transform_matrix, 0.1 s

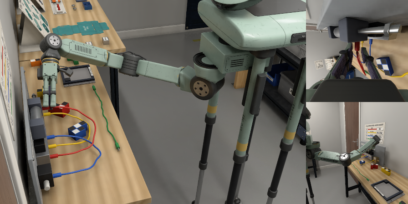R 841 -62 179, 18 77 -61, -1 -62 -79, 24. Base. Camera 860 1127 973, -28 -78 -57, -95 32 2
matrix: 0.984 -0.007 0.177 0.841 -0.143 -0.617 0.774 -0.062 0.104 -0.787 -0.608 0.179; gripper: 0.024
base: 0.000 0.000 0.000

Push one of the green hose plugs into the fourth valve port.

matrix: 0.987 0.017 0.162 0.823 -0.116 -0.625 0.772 -0.076 0.115 -0.781 -0.614 0.202
